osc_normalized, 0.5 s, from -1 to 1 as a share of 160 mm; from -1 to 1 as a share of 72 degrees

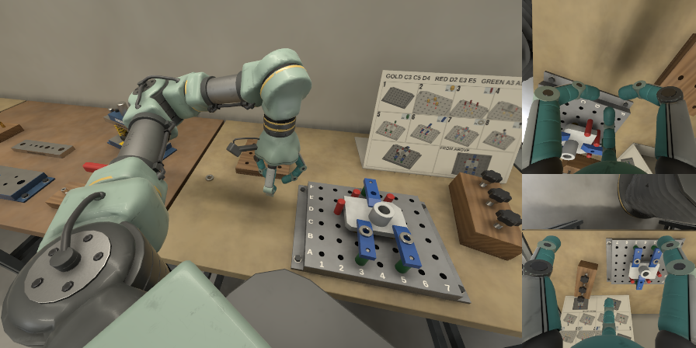R 418 -175 283, 0 0 -100, 0 100 0, 142, tips 0 -82 147, 71 41 147, -71 41 147. L 374 259 108, 0 0 -100, 12 99 0, 30, tips 0 24 133, 20 -11 132, -20 -11 132. Base. Head 41 43. Camera 88 54 470, 55 48 -68, 66 -75 0

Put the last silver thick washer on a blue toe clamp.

[-0.001, -0.001, 0.000, 0.000, 0.000, 0.000, -1.00, 0.000, 0.000, 0.000, 0.000, 0.000, 0.000, 0.000, 0.000, 0.000, 0.000, -0.001, 0.000, 0.000, 0.000, 0.000, 0.58, 0.000, 0.000, 0.000, 0.000, 0.000, 0.000, 0.000, 0.000, 0.000, 0.272, -0.157, 0.211, 0.000, 0.000]
